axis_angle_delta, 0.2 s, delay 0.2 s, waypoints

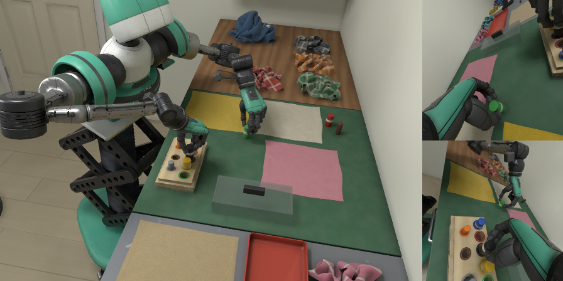R 397 -109 921, -1 0 -100, 30 95 0, 18, tips 15 30 124, 24 63 125, 6 62 125, -10 43 56, -22 41 51. L 478 137 889, 0 1 -100, -83 56 0, 29, tips 15 -25 124, 24 -69 125, 7 -68 125, -10 -40 66, -22 -39 60. Base. Camera 889 -875 1643, -38 70 -60, 86 51 5

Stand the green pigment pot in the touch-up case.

right position: 0.1 0.0 -1.2; rotation: 0.04 -0.13 -0.99 0.9; gripper: 0.3; thumb: 0.3 1.3 -0.4; index: -0.2 -0.9 -0.3; middle: 0.0 -0.4 -0.2; ring: 0.0 -0.1 0.0; little: 0.1 -0.1 0.1
left position: 0.0 0.0 0.1; rotation: 0.35 -0.62 0.70 0.2; gripper: 1.8; thumb: 0.0 -0.5 0.0; index: 0.0 0.7 0.0; middle: 0.0 0.8 0.0; ring: 0.0 0.0 0.0; little: 0.0 -0.1 0.0
base: 0.0 0.0 0.0
